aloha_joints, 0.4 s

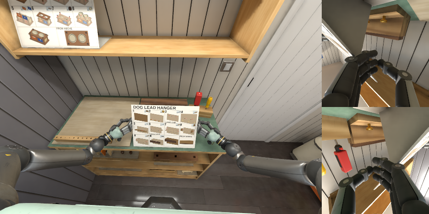R joints 46 52 -112 76 57 20 -14, 589 -229 1004, 74 68 0, -68 74 0, 0, tips 0 -14 143, 23 2 146, 0 1 144, -23 -1 144. L joints 47 52 -114 77 58 18 -15, 585 223 1006, 74 -67 0, 67 74 0, 0, tips 0 14 143, 23 -4 146, 0 -1 144, -23 0 145. Torso joints 918. Base. Head 2 47. Camera 132 3 1644, 68 3 -73, 4 -100 0
[0.814, 0.905, -1.988, 1.352, 1.014, 0.320, -0.261, 0.00, 0.000, 0.014, 0.143, 0.023, -0.004, 0.146, 0.000, -0.001, 0.144, -0.023, 0.000, 0.145, 0.798, 0.904, -1.957, 1.321, 1.001, 0.351, -0.239, 0.00, 0.000, -0.014, 0.143, 0.023, 0.002, 0.146, 0.000, 0.001, 0.144, -0.023, -0.001, 0.144, 0.918, 0.000, 0.000, 0.000, 0.040, 0.820]

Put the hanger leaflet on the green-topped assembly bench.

[0.805, 0.892, -1.987, 1.352, 1.014, 0.309, -0.271, 0.04, 0.000, 0.012, 0.143, 0.023, -0.004, 0.146, 0.000, -0.011, 0.147, -0.023, -0.002, 0.145, 0.798, 0.889, -1.969, 1.318, 1.008, 0.339, -0.244, 0.04, 0.000, -0.012, 0.142, 0.023, 0.003, 0.146, 0.000, 0.010, 0.147, -0.023, 0.003, 0.146, 0.918, 0.000, 0.000, 0.000, 0.038, 0.820]
